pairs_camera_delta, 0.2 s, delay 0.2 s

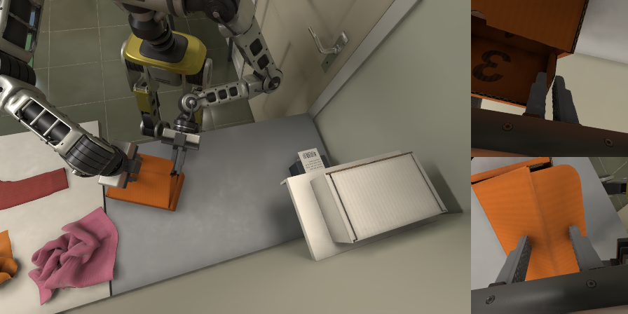R -288 33 605, -7 17 98, 20 -96 18, 50. L -187 39 659, -21 98 5, 97 20 12, 10. Base. Camera 757, 11 -34 -93

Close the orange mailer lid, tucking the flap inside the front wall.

R: position x=+0 y=+0 z=+5 rotation rx=-3.0 ry=-1.0 rz=+0.0 grip=-3 | L: position x=+26 y=+44 z=-4 rotation rx=+20.8 ry=-8.0 rz=+12.3 grip=+1 | base forward=+0 left=+0 turn_left=+0.0
